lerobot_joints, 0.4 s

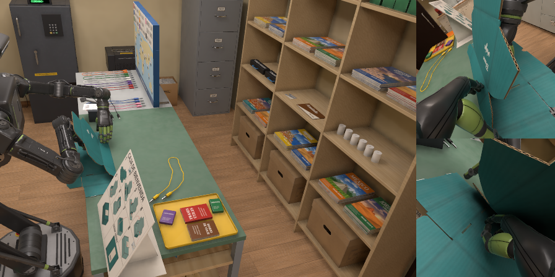R joints 52 15 -81 120 23 -99 77, 354 41 865, -7 -1 -100, 97 23 -7, 0, tips 33 78 95, 29 110 121, 6 40 64, -10 37 59, -22 37 54. L joints 57 42 -58 94 95 -79 -38, 439 136 903, -18 4 -98, -9 99 6, 96, tips 15 12 123, 18 -107 123, 4 -106 125, -12 -107 122, -28 -103 103. Torso joints 429. Base. Camera 380 -1536 1899, 33 79 -52, 94 -34 7
{"right_j1.pos": 52.1, "right_j2.pos": 15.0, "right_j3.pos": -81.0, "right_j4.pos": 120.1, "right_j5.pos": 23.0, "right_j6.pos": -99.4, "right_j7.pos": 76.8, "right_grip.pos": 0, "right_thumb_x.pos": 32.5, "right_thumb_y.pos": 77.7, "right_thumb_z.pos": 94.8, "right_index_x.pos": 29.1, "right_index_y.pos": 109.8, "right_index_z.pos": 121.3, "right_middle_x.pos": 5.7, "right_middle_y.pos": 40.3, "right_middle_z.pos": 63.9, "right_ring_x.pos": -9.9, "right_ring_y.pos": 37.3, "right_ring_z.pos": 59.0, "right_little_x.pos": -22.1, "right_little_y.pos": 37.0, "right_little_z.pos": 54.2, "left_j1.pos": 56.6, "left_j2.pos": 41.9, "left_j3.pos": -58.0, "left_j4.pos": 93.9, "left_j5.pos": 94.8, "left_j6.pos": -78.9, "left_j7.pos": -38.4, "left_grip.pos": 100, "left_thumb_x.pos": 15.2, "left_thumb_y.pos": 12.4, "left_thumb_z.pos": 123.0, "left_index_x.pos": 18.2, "left_index_y.pos": -107.2, "left_index_z.pos": 123.4, "left_middle_x.pos": 4.1, "left_middle_y.pos": -106.4, "left_middle_z.pos": 125.0, "left_ring_x.pos": -12.3, "left_ring_y.pos": -106.8, "left_ring_z.pos": 122.0, "left_little_x.pos": -27.6, "left_little_y.pos": -103.2, "left_little_z.pos": 102.9, "t1.pos": 429.5, "forward.pos": 0.0, "left.pos": 0.0, "turn_left.pos": 0.0}

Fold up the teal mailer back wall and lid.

{"right_j1.pos": 53.1, "right_j2.pos": 13.2, "right_j3.pos": -76.8, "right_j4.pos": 115.0, "right_j5.pos": 33.4, "right_j6.pos": -101.3, "right_j7.pos": 73.0, "right_grip.pos": 1, "right_thumb_x.pos": 32.8, "right_thumb_y.pos": 77.5, "right_thumb_z.pos": 95.0, "right_index_x.pos": 28.7, "right_index_y.pos": 101.1, "right_index_z.pos": 124.6, "right_middle_x.pos": 5.7, "right_middle_y.pos": 40.3, "right_middle_z.pos": 63.8, "right_ring_x.pos": -9.9, "right_ring_y.pos": 37.1, "right_ring_z.pos": 58.8, "right_little_x.pos": -22.0, "right_little_y.pos": 37.0, "right_little_z.pos": 54.2, "left_j1.pos": 56.4, "left_j2.pos": 41.5, "left_j3.pos": -58.9, "left_j4.pos": 93.7, "left_j5.pos": 94.5, "left_j6.pos": -79.8, "left_j7.pos": -39.1, "left_grip.pos": 100, "left_thumb_x.pos": 15.2, "left_thumb_y.pos": 12.4, "left_thumb_z.pos": 123.3, "left_index_x.pos": 26.7, "left_index_y.pos": -100.7, "left_index_z.pos": 125.4, "left_middle_x.pos": 4.0, "left_middle_y.pos": -107.0, "left_middle_z.pos": 125.1, "left_ring_x.pos": -12.3, "left_ring_y.pos": -106.9, "left_ring_z.pos": 121.9, "left_little_x.pos": -27.9, "left_little_y.pos": -104.5, "left_little_z.pos": 101.9, "t1.pos": 429.0, "forward.pos": -0.1, "left.pos": 0.0, "turn_left.pos": 0.0}
